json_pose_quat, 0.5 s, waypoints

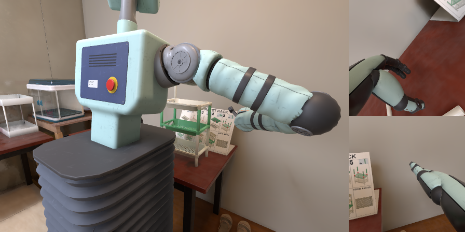R 462 -317 847, 48 56 -68, 80 -59 9, 25, tips 47 87 63, 23 121 81, 4 129 85. L 509 433 726, 10 3 -99, -99 7 -10, 55, tips 12 -5 104, 20 -73 105, 5 -73 105. Base. Camera -375 -476 1109, 81 53 -24, 55 -83 2
{"right": {"position": [0.462, -0.317, 0.847], "rotation": [0.146, -0.809, -0.429, -0.375], "gripper": 0.025, "thumb": [0.047, 0.087, 0.063], "index": [0.023, 0.121, 0.081], "middle": [0.004, 0.129, 0.085]}, "left": {"position": [0.509, 0.433, 0.726], "rotation": [0.048, -0.682, 0.730, -0.024], "gripper": 0.055, "thumb": [0.012, -0.005, 0.104], "index": [0.020, -0.073, 0.105], "middle": [0.005, -0.073, 0.105]}, "base": [0.000, 0.000, 0.000]}

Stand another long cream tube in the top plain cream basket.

{"right": {"position": [0.457, -0.338, 0.821], "rotation": [0.126, -0.837, -0.395, -0.356], "thumb": [0.047, 0.087, 0.062], "index": [0.023, 0.122, 0.080]}, "left": {"position": [0.480, 0.486, 0.674], "rotation": [0.095, -0.651, 0.749, 0.079], "gripper": 0.056}}
